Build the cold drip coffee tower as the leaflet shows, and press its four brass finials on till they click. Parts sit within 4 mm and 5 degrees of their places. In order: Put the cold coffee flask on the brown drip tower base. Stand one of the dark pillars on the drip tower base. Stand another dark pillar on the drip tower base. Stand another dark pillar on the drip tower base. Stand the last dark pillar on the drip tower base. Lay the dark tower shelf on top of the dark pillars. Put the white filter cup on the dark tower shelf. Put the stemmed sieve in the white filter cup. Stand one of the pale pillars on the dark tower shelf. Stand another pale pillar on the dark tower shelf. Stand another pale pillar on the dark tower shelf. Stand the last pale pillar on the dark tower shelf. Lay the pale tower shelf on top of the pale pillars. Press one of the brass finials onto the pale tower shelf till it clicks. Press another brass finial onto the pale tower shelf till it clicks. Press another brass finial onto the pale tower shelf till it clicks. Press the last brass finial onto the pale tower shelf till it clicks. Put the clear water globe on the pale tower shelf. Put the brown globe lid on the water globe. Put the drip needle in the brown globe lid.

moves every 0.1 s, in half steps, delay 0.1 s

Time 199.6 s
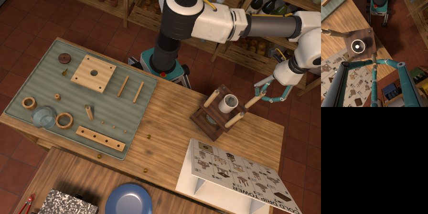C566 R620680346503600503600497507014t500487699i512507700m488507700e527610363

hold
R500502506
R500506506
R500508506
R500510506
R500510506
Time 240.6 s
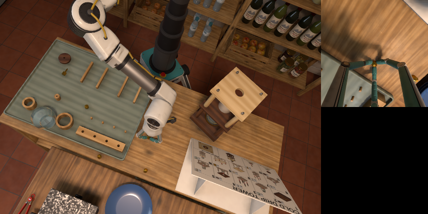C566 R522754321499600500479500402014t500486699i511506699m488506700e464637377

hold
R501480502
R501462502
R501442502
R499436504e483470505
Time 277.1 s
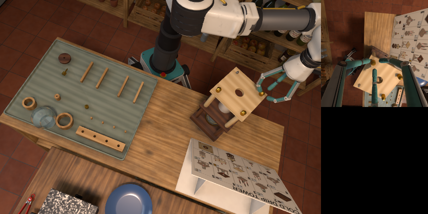C566 R621672345497600500429498430032t500478700i519511699m481512700e533607365

hold
hold
R501488504
R501478504
R501470504
R501468502
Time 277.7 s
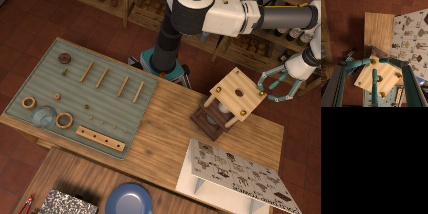C566 R621670346497600500429498430032t500478700i519511699m481512700e533606365

R501476502
hold
R501492504
hold
hold
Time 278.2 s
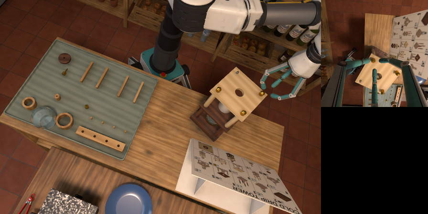C566 R621667345497600500429498430032t500478700i519511699m481512700e533604365

hold
B500500497
B500500487
B500500472
B500500457
R497498503 B500500445
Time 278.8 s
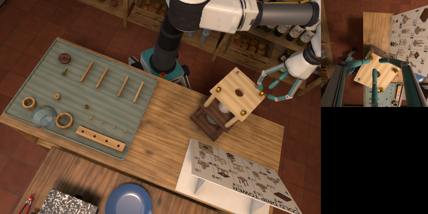C566 R613667342497600500425498434032t500478700i519511699m481512700e524604367

B500500436
B500500429
B500500425
B500500424
B500500428
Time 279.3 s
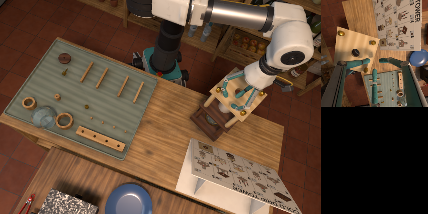C566 R575667332497600501411498454032t500478700i519511699m481512700e494604378

B500500435
B500500444
B500500456
B500500470
B500500486
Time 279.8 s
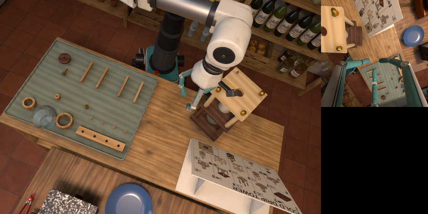C566 R543667330498600501404498473032t500478700i519511699m481512700e475604390

hold
hold
hold
hold
hold
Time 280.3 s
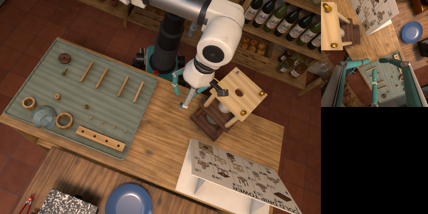C566 R541667330497600501403498474032t500478700i519511699m481512700e475604391

R485510506
R468526511
R440548517
R421564521499498498500
R405576525
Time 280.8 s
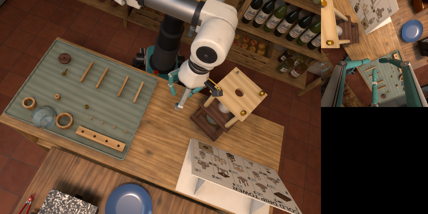C566 R535672332497600501403498474032t500478700i519511699m481512700e467608393

R396584528
R394586528500498500500e407544545
R392588529500498500500e408538551
R392586529
R392588531
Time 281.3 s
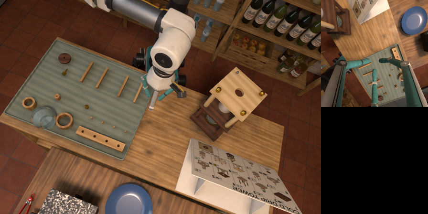C566 R514689337498600501404499473032t500478700i519511699m481512700e448617402

R392586531500498500500
R390588531
R390586529
R390588529499498498500
R390588529e441528563
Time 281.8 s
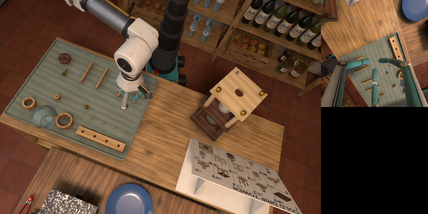C566 R492706342499600501404499472032t500478700i519511699m481512700e434625414

R389588527498498499500
R391588527498498501500
R392588529498498501500
R392588529
R392586529
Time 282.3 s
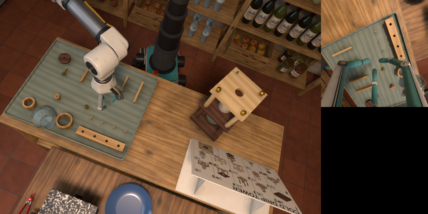C566 R472723347500600500404500471032t500478700i519511699m481512700e426629424

R394584528500498500500e473520545
R401580526e479516537
R425574521e488516524
R450564514498498501500
R476544509
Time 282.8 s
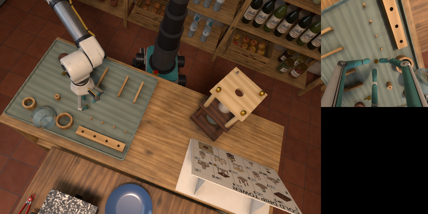C566 R451741352500600501405500470032t500478700i519511699m481512700e421634432

hold
hold
hold
hold
R502510501
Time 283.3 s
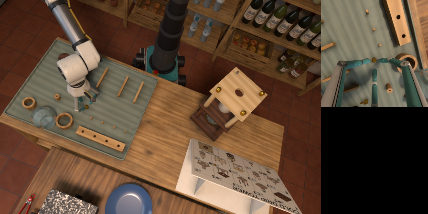C566 R449746353500600500405500469032t500478700i519511699m481512700e421635433

R504524501
R504536501
R504538499
R502528501
hold
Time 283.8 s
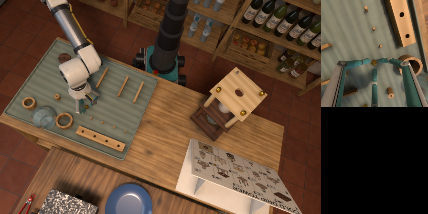C566 R449751353500600500405500469032t500478700i519511699m481512700e422637431

hold
hold
hold
Rt500509500i492495500m508495500
hold
hold
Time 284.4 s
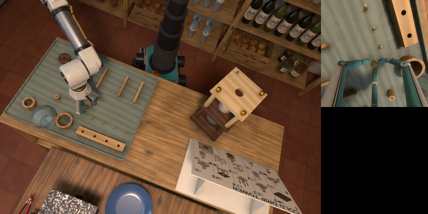C566 R449753353500600500405500469028t500480700i518510699m483511700e423638431

hold
Rt500502499i498499500m502499499
Rt500503498i496498499m503498498
Ri495497499m503497498
Rt500503498m504496498
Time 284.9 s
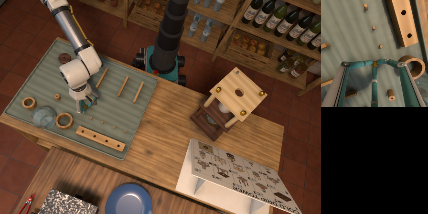C566 R449753353500600500405500469015t500487699i512507700m488507699e423638431

Rt500503499i494496498
Rm505497499
hold
hold
R502480501
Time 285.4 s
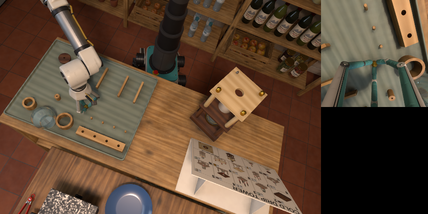C566 R449753353500600500405500469014t500486699i511506700m488506700e423638431

R502462501
R502442501
R501436502
R501450502
R503470503
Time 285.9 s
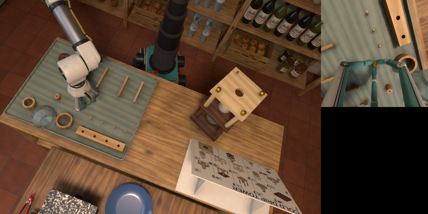C566 R449744353500600500405500469014t500486699i512506700m488506700e421635433

R502486501
hold
hold
hold
R520486505500498500500e502490493
R543474506500496500500e504490491
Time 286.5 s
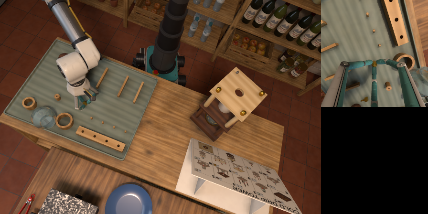C566 R449743353500600500405500469014t500486699i512506700m488506700e421634433

R574458510500492500500e505488488
R598448514498488501500e508492485
R615438515498486501500e511488480
R625434516498486501500e517490472
R632430517500484500500e524488462
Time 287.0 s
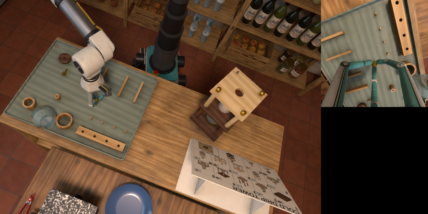C566 R465734354500600499407499463014t500486699i512506700m488506700e421632431

R632430518501484502500e528490459
R632428518501484502500e532486453
R632428518498484501500e538486450
R632428518498484501500e540482449
R632430518500484500500e550484442
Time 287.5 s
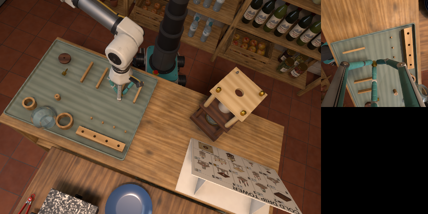C566 R493719357499600498412498452014t500486699i512506700m488506700e429629421

R632430518500484500500e554482441
R632430518500484500500e560480439
R632428518500484500500e567474437
R634428518498484501500
R632430518498484501500
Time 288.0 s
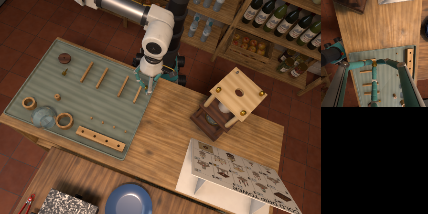C566 R519706360499600497418497443014t500486699i512506700m488506700e441624408

R632430517498484501500
R632430518500484500500
R632428518500484500500e595466446
R634428518500484500500
R632428518498484501500
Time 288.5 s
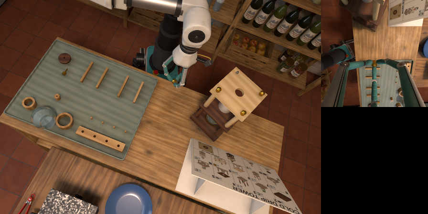C566 R545692363499600497425497434014t500486699i512506700m488506700e460618396

R632430518498484501500
R632430518498484501500
R632430518498484501500e618458470
R632428518498484501500
R632430518498484501500
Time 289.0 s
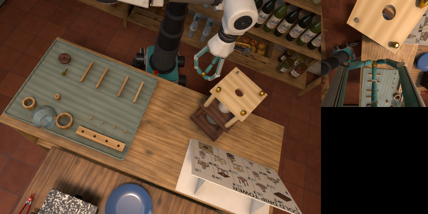C566 R569680365498600495432496427014t500486699i512506700m488506700e478612389

R632430518498484501500
R630442519498484501500
R621458517498484501500
R592494515
R559522510
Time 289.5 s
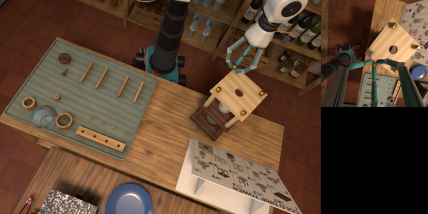C566 R594669368498600494440494420014t500486699i512506700m488506700e503605387

R526530505
hold
hold
hold
R503500503
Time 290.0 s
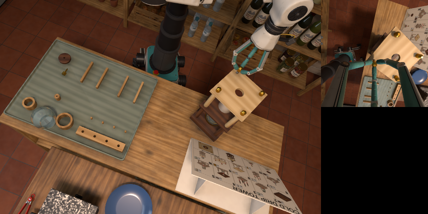C566 R599673368498600494441494419014t500486699i512506700m488506700e509607387

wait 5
R503504503
R503508503
R503512503
R502512501
R502512501e502502499
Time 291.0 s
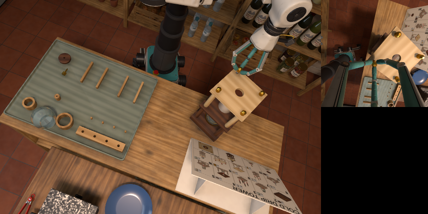C566 R599674368498600494441494419014t500486699i512506700m488506700e509608387

R502512501
R502514501
R503514503
R503514503
R501512504
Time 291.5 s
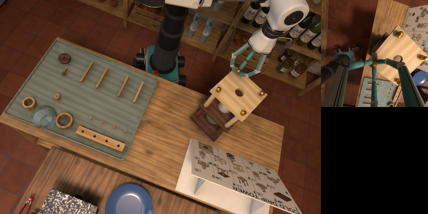C566 R599677368498600494441494419014t500486699i512506700m488506700e509609387

hold
R501506502
R502502501
R502498501
hold
hold
